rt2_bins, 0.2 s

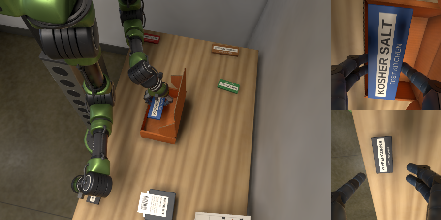R 96 -517 104, 0 0 -100, 100 -1 0, 73, tips 0 -46 145, 12 45 147, -12 45 146. L 271 -85 125, -1 1 -100, 100 0 -1, 51, tips 0 33 145, 12 -36 146, -12 -36 146. Base. Camera 388 -615 1200, -6 42 -91, 98 21 2

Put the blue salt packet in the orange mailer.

0 128 128 128 128 128 128 106 128 128 128 128 128 128 128 128 128 139 124 102 128 128 127 181 128 128 128 128 128 128 128 128 128 128 128 128
